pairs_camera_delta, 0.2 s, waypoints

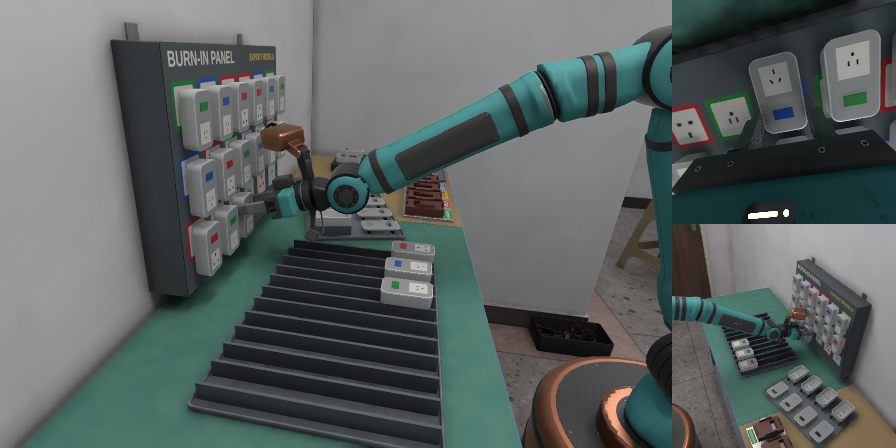R -189 -40 863, -96 14 24, -17 38 -91, 53. Camera 437, 4 -92 -39

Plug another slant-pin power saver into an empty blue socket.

position x=-2 y=+1 z=+0 rotation rx=-0.1 ry=-0.1 rz=+0.0 grip=-5
